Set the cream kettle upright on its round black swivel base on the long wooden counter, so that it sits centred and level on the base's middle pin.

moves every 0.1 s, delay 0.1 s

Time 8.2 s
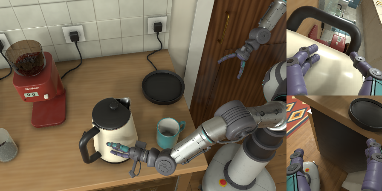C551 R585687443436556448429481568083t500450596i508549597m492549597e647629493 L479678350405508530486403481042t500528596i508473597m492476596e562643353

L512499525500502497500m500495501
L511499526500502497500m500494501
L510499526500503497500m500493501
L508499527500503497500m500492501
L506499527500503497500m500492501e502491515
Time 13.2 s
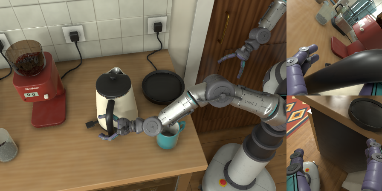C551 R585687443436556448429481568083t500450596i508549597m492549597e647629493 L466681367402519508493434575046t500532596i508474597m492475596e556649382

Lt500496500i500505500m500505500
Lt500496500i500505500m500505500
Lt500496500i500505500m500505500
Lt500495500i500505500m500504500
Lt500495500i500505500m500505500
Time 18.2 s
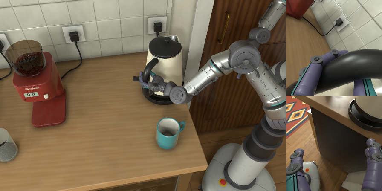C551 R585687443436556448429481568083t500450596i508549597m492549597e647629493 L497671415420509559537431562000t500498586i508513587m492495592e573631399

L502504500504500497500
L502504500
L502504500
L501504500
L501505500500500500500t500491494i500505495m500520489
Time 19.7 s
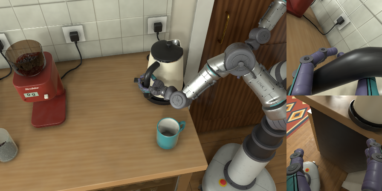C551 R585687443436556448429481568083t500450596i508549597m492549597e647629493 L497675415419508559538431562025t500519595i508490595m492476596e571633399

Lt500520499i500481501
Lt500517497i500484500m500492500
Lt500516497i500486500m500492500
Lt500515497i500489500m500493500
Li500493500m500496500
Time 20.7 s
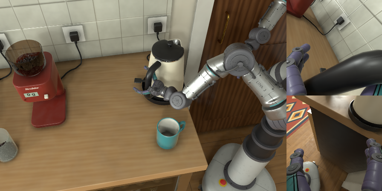C551 R585687443436556448429481568083t500450596i508549597m492549597e647629493 L497675415419508559538431562074t500546595i508462597m492460597e571634399

Lt500497501
Lt500498500
Lt500498500
hold
Lt500499500
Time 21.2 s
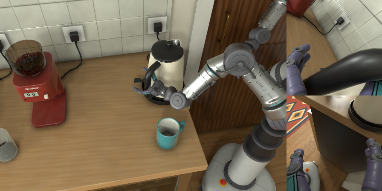C551 R585687443436556448429481568083t500450596i508549597m492549597e647629493 L497675415419508559538431562067t500540596i508462597m492461597e571634399

Lt500500499
L501499499
L502500499499500499500
L502501498
L502502498499500499500t500503499
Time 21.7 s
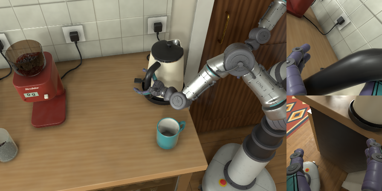C551 R585687443436556448429481568083t500450596i508549597m492549597e647629493 L497676414419508559538431562065t500538596i508462597m492461597e571634399

L502503498498500498500
L502504498497500498500
L502504498t500499501
L502504498498500499500
L502503498498500499500
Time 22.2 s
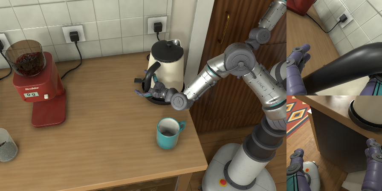C551 R585687443436556448429481568083t500450596i508549597m492549597e647629493 L498678413420512558536433565067t500540596i508462597m492461597e571634399

L502502498
L501501498499500500500
L500501499
hold
hold
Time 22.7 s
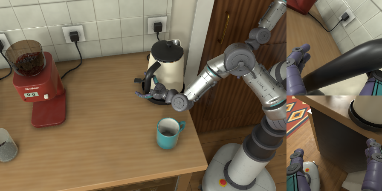C551 R585687443436556448429481568083t500450596i508549597m492549597e647629493 L498679413420514558536434566066t500539596i508462597m492461597e571634400

L508498495
L516497489e507493500
L521496486e509490500
L524496484e509489497
L527495480e510487494
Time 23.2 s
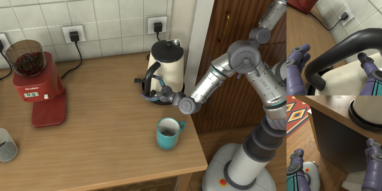C551 R585687443436556448429481568083t500450596i508549597m492549597e647629493 L507677407420514558536434566066t500539596i508462597m492461597e574630399

L528491477500500499500
L523480475498500497500
L516469474496500495500
L508463476496500494500
L502463479496500493500e526483490
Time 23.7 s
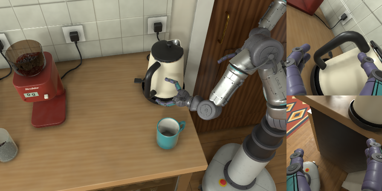C551 R585687443436556448429481568083t500450596i508549597m492549597e647629493 L517665395421521557532434568066t500539596i508462597m492461597e586619393

L500469483496500495500
L500477487497499496500
L500487493
hold
hold
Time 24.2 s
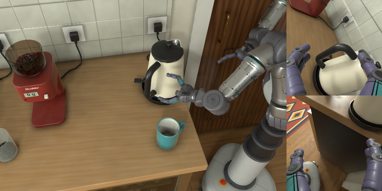C551 R585687443436556448429481568083t500450596i508549597m492549597e648629493 L518655389422529556527435571066t500539596i508462597m492461597e592615390

hold
hold
hold
hold
hold
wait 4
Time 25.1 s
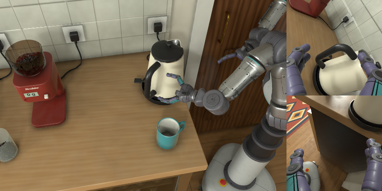C551 R585687443436556448429481568083t500450596i508549597m492549597e648629493 L517655389422528556527435571066t500539596i508462597m492461597e592615390

hold
hold
hold
hold
hold
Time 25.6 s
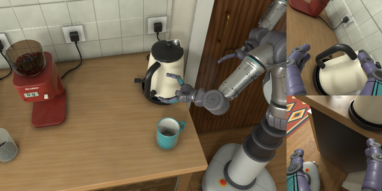C551 R585687443436556448429481568083t500450596i508549597m492549597e648629493 L517655389422528556527435571066t500539596i508462597m492461597e592615390

done
